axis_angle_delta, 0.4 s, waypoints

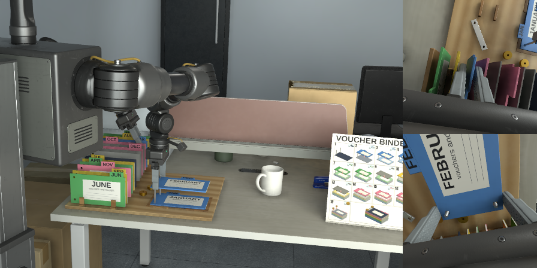R 546 -108 837, 0 0 -100, -95 -30 0, 104. L 715 74 906, 13 -45 -88, -96 -29 0, 14. Base. Camera -981 -974 1489, 87 41 -27, 43 -90 3

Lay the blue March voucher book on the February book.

right position: 0.0 0.0 -0.3; rotation: -0.85 -0.52 -0.13 0.1; gripper: 9.5
left position: 0.0 0.0 0.0; rotation: 0.19 -0.83 0.53 0.1; gripper: 0.0
base: 0.0 0.0 0.0
